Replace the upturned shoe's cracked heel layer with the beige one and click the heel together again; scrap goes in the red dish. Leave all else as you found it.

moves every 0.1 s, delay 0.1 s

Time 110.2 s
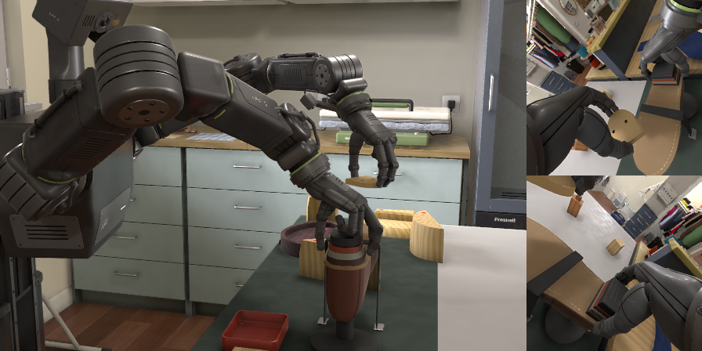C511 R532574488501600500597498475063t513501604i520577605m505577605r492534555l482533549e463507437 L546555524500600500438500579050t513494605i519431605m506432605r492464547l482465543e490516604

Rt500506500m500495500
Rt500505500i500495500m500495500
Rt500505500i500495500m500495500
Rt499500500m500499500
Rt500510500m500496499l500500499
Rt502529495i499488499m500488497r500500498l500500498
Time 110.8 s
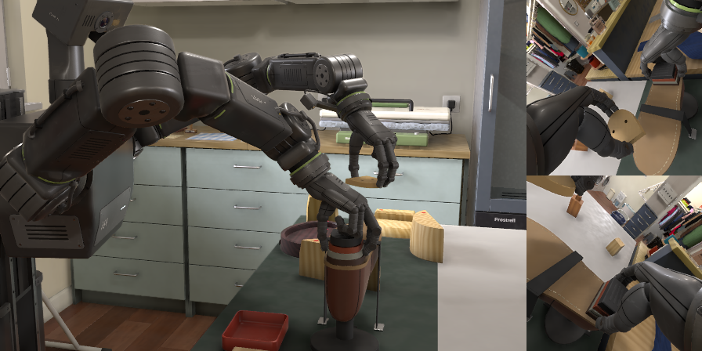C511 R532574488501600500597498475050t513507604i520570605m505570605r492533556l482533550e463507437 L546555524500600500438500579050t513494605i519431605m506432605r492464547l482465543e490516604

Rt504544486i498480497m500479494
Rt505546482i498476495m499477493r500500497l501500498
R499497500t505546481i498474494m499475492l501501498
R499493500r500500498
R499487500r500500498l500500498
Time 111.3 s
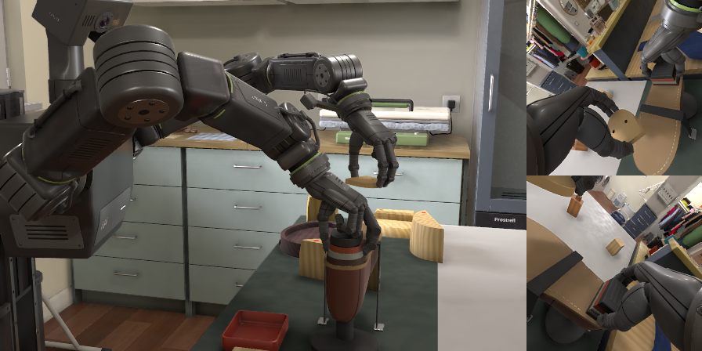C511 R532574488501600500597499475046t513511605i520570605m505570605r492533553l483533547e463507437 L546555524500600500438500579050t513494605i519431605m506432605r492464547l482465543e490516604

R499481501r500500498l500500498
R499478501
R499478501t505546481r500500498l500500498
R499483500
hold
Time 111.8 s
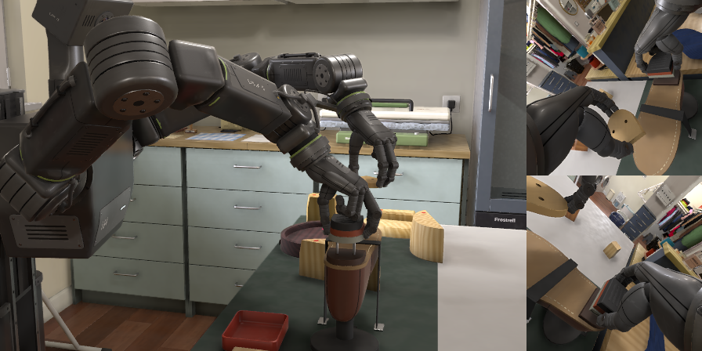C511 R532566488501600500597498475046t513511605i520570605m505570605r492533550l482533545e461505437 L546555524500600500438500579050t513494605i519431605m506432605r492464547l482465543e490516604

Rr500501498l500501499
R499498501
hold
hold
hold
R494498502500497500500
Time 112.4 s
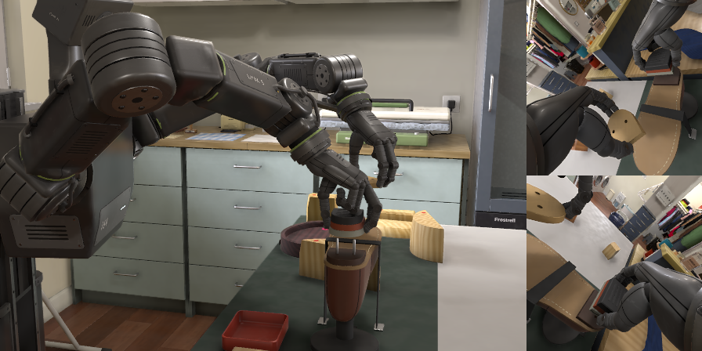C511 R532565488501600500597499475046t513511605i520570605m505570605r492534548l482534543e461504437 L546555524500600500438500579050t513494605i519431605m506432605r492464547l482465543e490516604

R488497503500494500500e495504492 L498499500500501500500
R477496505500488500500 L496499496500503500500
R468495507500483500500 L494500490500507500500
R462496508500479500500 L491501480500513500500
R459498509500478500500 L488502471500519500500
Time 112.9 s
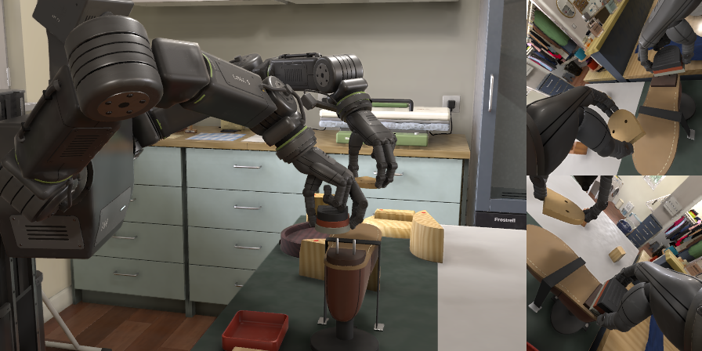C511 R525564490502600500599498488046t513511605i521570605m505570605r492534548l482534543e457505433 L545555522500600500442500581050t513494605i519431605m506432605r492464547l482465543e490516604

R460503509500477500500 L485502465499523500500
R463509508500476501500 L485503463499525500500
R468518507500476501500 L484503463499525500500e508514467
R473527506500476501500 L484503463499525500500
R476533506500476500500e496526483 L484503463499525500500i499511499m499511498
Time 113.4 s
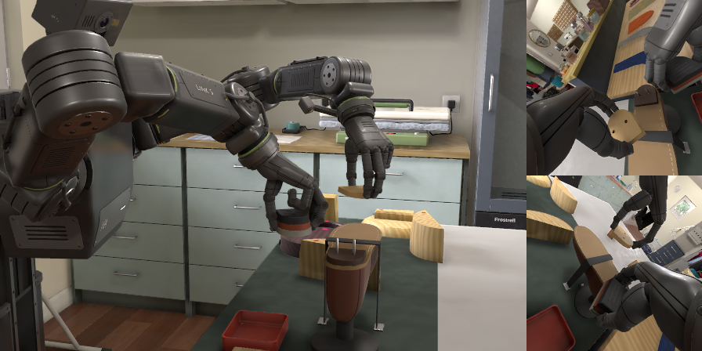C511 R510567493502600500598498521046t513511605i521570605m505570605r492534548l482534543e449509424 L540556508499600500470500596050t513494605i519431605m506432605r492464547l482465543e494522594

R478536505500476500500e498527485 L484503463499525500500
R479537506500476500500e499527486 L484505464499525501500
R479537505500476500500 L484507465499525501500
R479537506500476500500 L486514469498525500500
R479537505500477500500e501512496 L487520474498523500500e494517457
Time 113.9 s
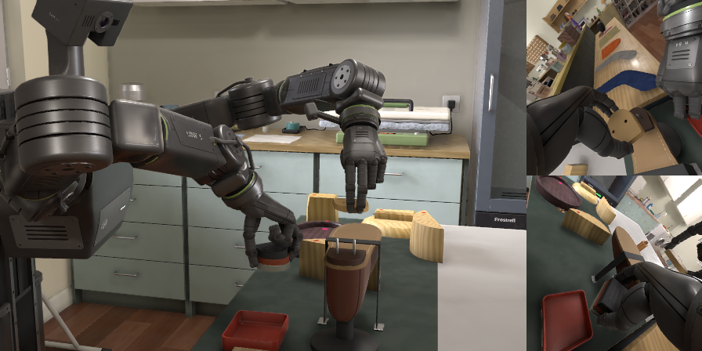C511 R502582495502600500585498552046t513511605i521570605m505570605r492534548l482534543e447519418 L534558493498600499506501600050t513494605i519431605m505432606r492464547l482465543e495527577

R480538505500479500500e503509498 L491523482499517500500e494513468
R483538505500481500500e507505502 L494521491499510500500
R487533504500487500500e510506504 L497514497
R492525503e510502505
R496515502500497501500e507502503
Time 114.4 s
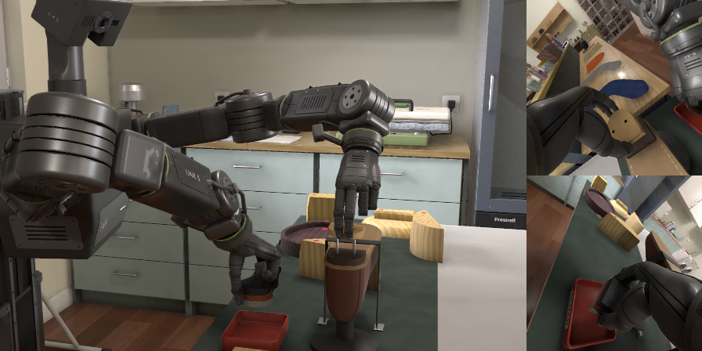C511 R495597496502600501569498573046t513511605i521570605m505570605r492534548l482534543e449523417 L532566486498600498525503597050t513494605i519431605m505432606r492464547l482465543e494532566

Re504499502
hold
hold
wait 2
L499499502500501500500
hold
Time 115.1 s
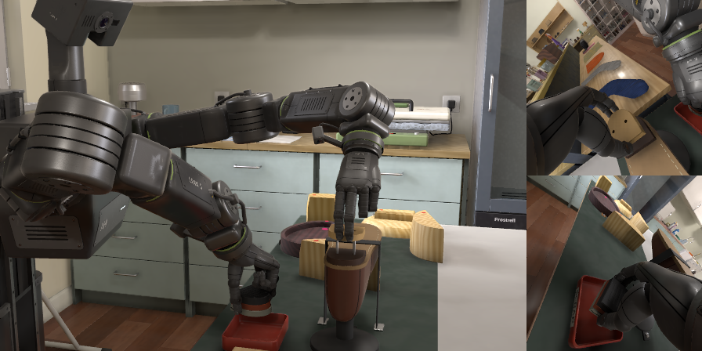C511 R495600496501600501567499574046t513511605i521570605m505570605r492534548l482534543e450524418 L532566486498600498524503597050t513494605i519431605m505432606r492464547l482465543e494533566

R500500502
hold
hold
hold
R499499501
hold
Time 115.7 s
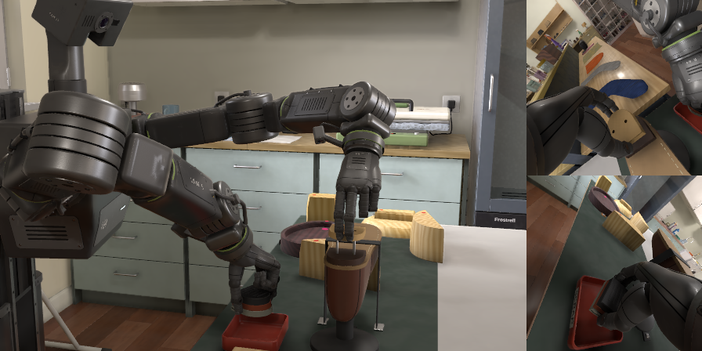C511 R495600496501600501568499574046t513511605i521570605m505570605r492534548l482534543e451524418 L532566486498600498525503597050t513494605i519431605m505432606r492464547l482465543e494533565

R499500501
R500506501499501499500e505500502 L497501501500500498500
R501513501e510501505 L497503501500500496500
R501524501e516504508 L497506501
R501531502e519509508 L498507501
R500529502e517511507
R499522501e512509505
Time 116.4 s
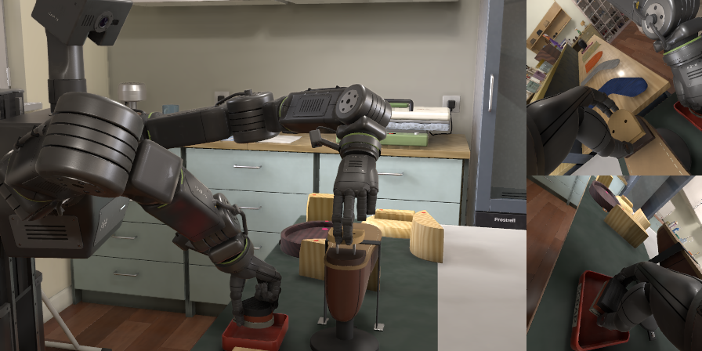C511 R496607496502600500568499573046t513511605i521570605m505570605r492534548l482534543e454525420 L531568486501600498525502597050t513494605i519431605m505432606r492464547l482465543e494533567

R498512501e507505503
R498505501e504502502
Re502501501
R499500501
hold
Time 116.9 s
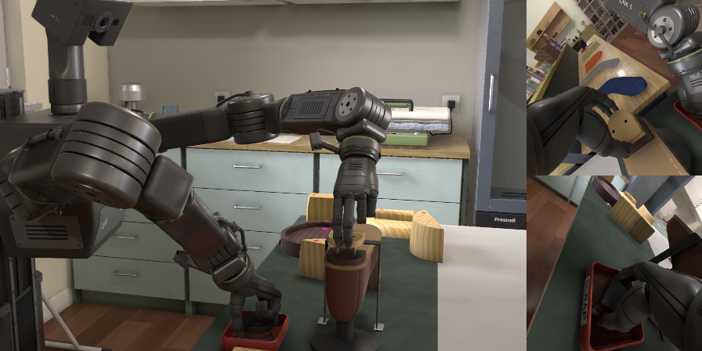C511 R496613497502600500568499573046t513511605i521570605m505570605r492534548l482534543e458527421 L531569486501600498525502597050t513494605i519431605m505432606r492464547l482465543e494533567

hold
Rt502526495i498486499m500487498e502498502 L499504501
R499501501t499500500i500499500m500499500 L499509501
Rt500499500i500501500m500501500e504495505 L499513501
R499500501t500499500i500502500m500501500 L499514502
Rt500499500i500502500m500502500
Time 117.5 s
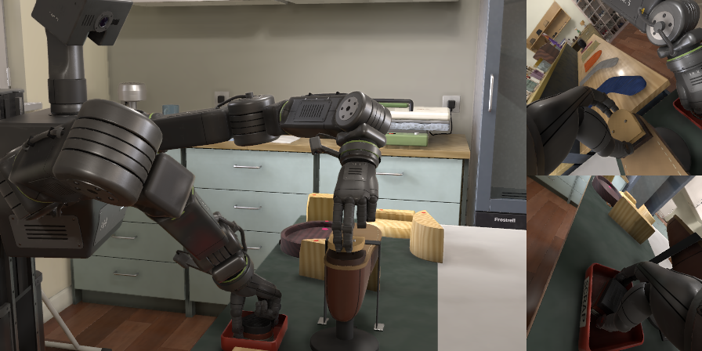C511 R496613497502600500568499573050t512508605i520571605m505571605r492534548l482534543e458527422 L532571486501600498525501597050t513494605i519431605m505432606r492464547l482465543e495534567

R499499501t500498500i500503500m500502500 L499505502
R499497501501500500500t500491499i500507500m500509500r500500502l500499502 L498501501
R500495501i500506500m500508500r500500503l500499504 L498500501t500478497m500512497
R500493501501499500500t500496500i500503500m500504500
R500493502t500501501i500498500m500498500r500500505
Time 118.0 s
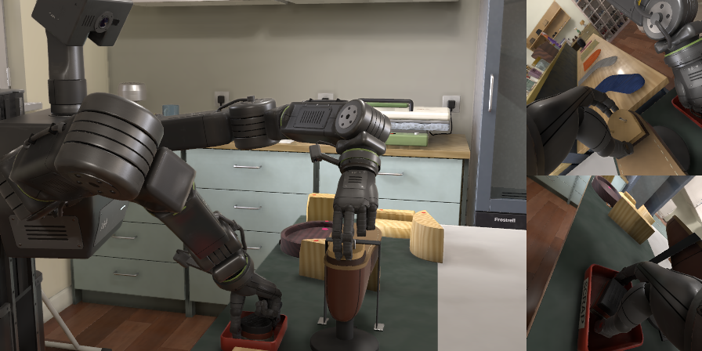C511 R496612497501600500568499573064t512501604i520578606m505579606r492534550l482533545e458525422 L531574486501600498525502597050t513494605i519431605m505432606r492464547l482465543e495536568

Rt500503501i500496500m500496500l500500501
Rt500503500m500496500l500500501
R499499501500500501500r500500502l500500501
Rl501500501
Rl501500502
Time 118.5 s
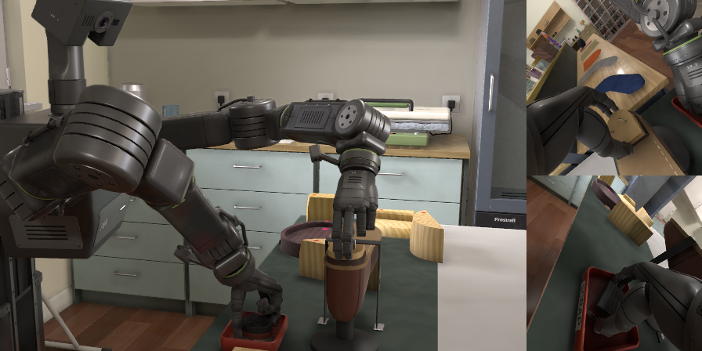C511 R496610497501600501568499574059t512503605i520575606m505575605r492534555l482533548e458523423 L531574486501600498525502597050t512494604i519431605m505432605r492464547l482465543e495536568

hold
hold
Rt500505500i500496500m500495500 Lt500488500i500506500m500506499
Lt500499500i500500501m500501500
Rt500505500i500496500m500495500 Lt500501500i500499500m500499500
R499499501t500505500i500496500m500495500 Lt500501500i500498500m500498500
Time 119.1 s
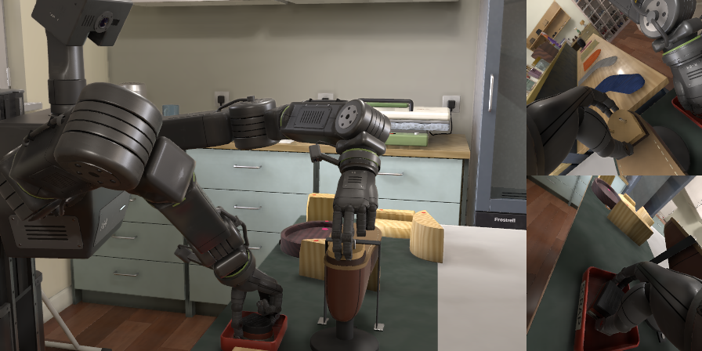C511 R496610497501600501568499574052t512507604i520572606m505572605r492534555l482533550e458523423 L531574486501600498525502597051t512495605i520431606m505432605r492464547l482465543e495536568

Rt500505500i500495500m500495500 Lt500502500i500498499m500498500
Rt500500501i500495500m500495500 Lt500502500i500497500m500497500
Rt500501500i499500500m500499500 Lt500506500i500493500m500491500r500500501l500501503
Rt501511499i499497500m500496499r500500499l500500499 Lt500503500m500492500r500501505
Rt502521497i499494499m500493498r500500497l500500498 Lt500501500l500501503
